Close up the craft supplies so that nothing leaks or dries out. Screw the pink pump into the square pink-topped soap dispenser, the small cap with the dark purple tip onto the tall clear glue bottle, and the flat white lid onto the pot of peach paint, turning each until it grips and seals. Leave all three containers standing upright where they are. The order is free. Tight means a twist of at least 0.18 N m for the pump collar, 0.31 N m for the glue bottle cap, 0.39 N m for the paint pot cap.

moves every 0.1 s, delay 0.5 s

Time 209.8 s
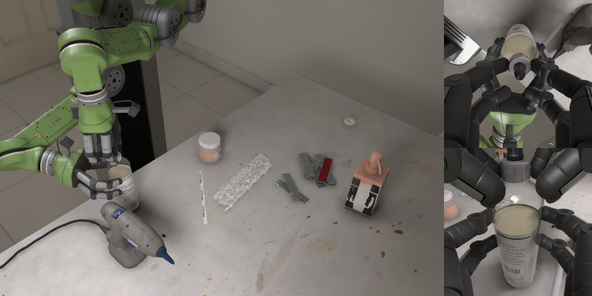C541 R442671423598518489488500401043t518471646i518530646m482530646r482470646e419645495 L437653423500600500501500400021t519520647i518483647m482485647r482515647e461608495

Lt500475488i500533482m500521488r500479488
Lt500474487i500535480m500522486r500477486
hold
Lt500479491i500529486m500518490r500481490
Lt500492497i500512496m500507497r500493497
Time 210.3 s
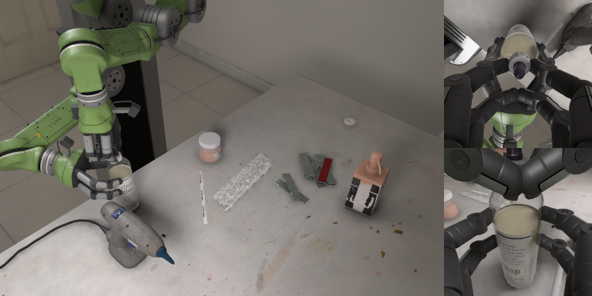C541 R442671423598518489489500401043t518471646i518529646m482530646r482470646e419645495 L437654423500600500501500400017t519517646i518485646m482495642r482505642e461609495

Lt500501500i500499500m500499500r500501500
Lt500501500r500501500
Lt500501500i500498500m500499500r500501500
L500499501t500501500i500498500m500499500r500502500
Lt500502500i500497500m500498500r500503500
Lt500502499
Lt500501499m500497500r500502500
Lt500499500m500492502r500507502
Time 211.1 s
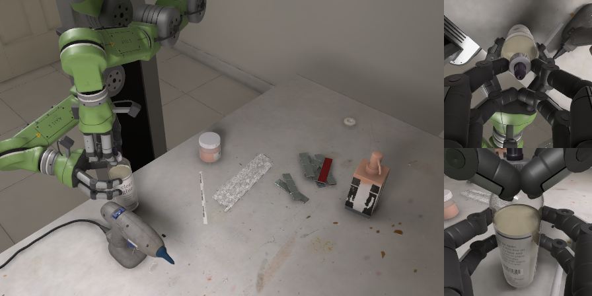C541 R442671423598518489488500401043t518471646i518529646m482530646r482470646e419645495 L437654424500600500501500400021t518520647i518483647m482493643r482507643e461609495

Lm500490503r500508503
Lm500491503r500508503
L501499502r500505502
hold
hold
